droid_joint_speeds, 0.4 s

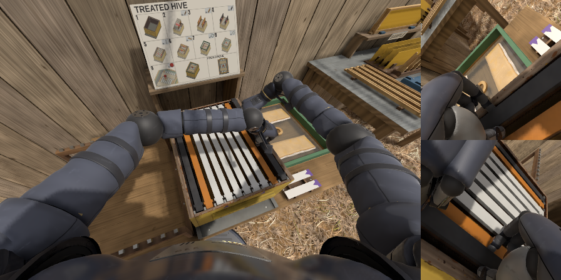R joints 65 27 -62 50 100 -82 -97, 628 -178 270, 14 4 -99, -32 95 -1, 9, tips 15 31 124, 15 64 126, 7 45 63, -10 42 56, -22 42 51. L joints 72 -5 -93 74 57 -49 13, 496 -222 268, 14 4 -99, -32 95 0, 9, tips 16 -30 124, 16 -64 125, 7 -45 63, -10 -43 56, -22 -42 51. Torso joints 674. Base. Head 0 54. Camera 123 0 807, 58 0 -81, 0 -100 0

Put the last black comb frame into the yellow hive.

[-0.01, 0.00, 0.01, -0.01, 0.01, 0.00, -0.02, 0.83, -0.002, -0.043, 0.010, -0.006, 0.042, 0.012, 0.000, 0.000, 0.003, 0.000, 0.000, 0.000, 0.000, 0.000, 0.000, 0.00, 0.00, 0.00, 0.00, 0.00, 0.00, 0.00, 0.84, -0.003, 0.042, 0.011, -0.005, -0.042, 0.012, 0.000, 0.001, 0.004, 0.000, 0.000, 0.000, 0.000, 0.000, 0.000, 0.000, 0.000, 0.000, 0.000, 0.00, 0.00]
